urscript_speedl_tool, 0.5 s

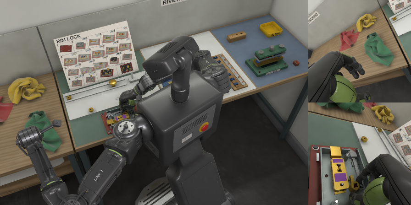R -176 1318 1067, -9 98 -18, -97 -5 25, 14, tips 16 25 125, 16 63 125, 6 45 64, -10 42 57, -22 41 52. L -481 1069 692, 0 100 1, 60 0 -80, 36, tips 15 -21 125, 24 -72 126, 6 -72 126, -10 -40 66, -22 -39 60. Base. Camera 2169, -2 76 65, 100 2 0

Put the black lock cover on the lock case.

speedl(in_tool([0.008, 0.002, -0.047, 0.00, 0.00, 0.00]), a=5) # right
rq_move(212) # right
set_thumb([-0.002, 0.007, 0.000]) # right
set_index([0.000, -0.004, 0.001]) # right
set_middle([0.000, -0.003, 0.014]) # right
set_ring([0.000, -0.004, 0.010]) # right
set_little([0.001, -0.002, 0.009]) # right
speedl(in_tool([0.000, 0.000, 0.000, 0.00, 0.00, 0.00]), a=5) # left
rq_move(158) # left
set_thumb([0.000, 0.000, 0.000]) # left
set_index([0.000, 0.000, 0.000]) # left
set_middle([0.000, 0.000, 0.000]) # left
set_ring([0.000, 0.000, 0.000]) # left
set_little([0.000, 0.000, 0.000]) # left
set_base([0.000, 0.000, 0.000])
